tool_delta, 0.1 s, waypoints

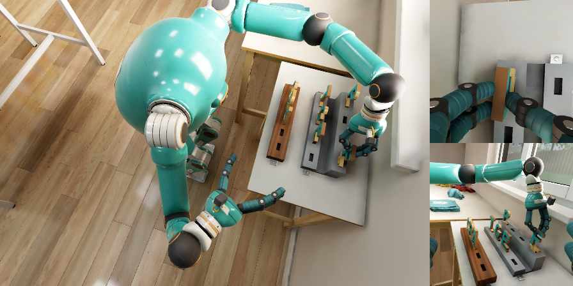R 98 569 145, 70 7 71, 71 -22 -67, 126, tips 0 -75 146, 12 74 147, -12 74 147. L 440 694 262, 9 94 -33, -93 20 30, 8, tips 0 11 145, 12 -13 146, -12 -13 146. Base. Camera 1647, 0 92 38, 100 0 0

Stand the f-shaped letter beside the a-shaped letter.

R500500500500500500500 L503501487499499500492t500484492i500514495m500512495 B500500500
